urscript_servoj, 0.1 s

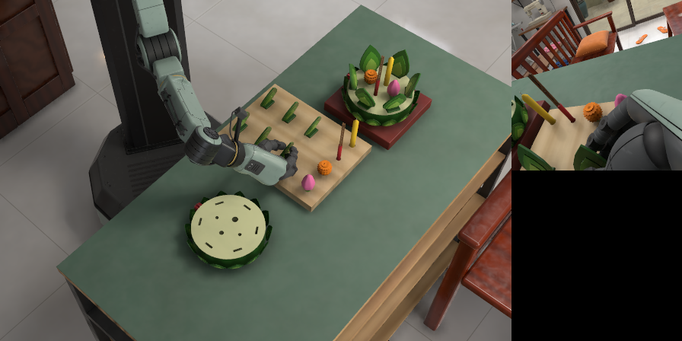R joints -6 18 82 51 -90 4, 540 264 69, -59 59 -55, 80 52 -30, 8, tips 19 40 148, 31 66 150, 8 68 150, -14 48 80. Torso joints 680. Base. Camera 1549 -83 1480, -56 15 -81, 27 96 -1
servoj([-0.1047, 0.3071, 1.4257, 0.8974, -1.5790, 0.0782])
rq_move(238)
set_thumb([0.019, 0.040, 0.148])
set_index([0.031, 0.066, 0.150])
set_middle([0.008, 0.068, 0.150])
set_ring([-0.014, 0.048, 0.080])
set_torso([0.680])
set_base([0.000, 0.000, 0.0000])

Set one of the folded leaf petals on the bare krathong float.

rq_move(252)
set_thumb([0.019, 0.041, 0.148])
set_index([0.031, 0.062, 0.150])
set_middle([0.008, 0.063, 0.150])
set_ring([-0.014, 0.048, 0.079])
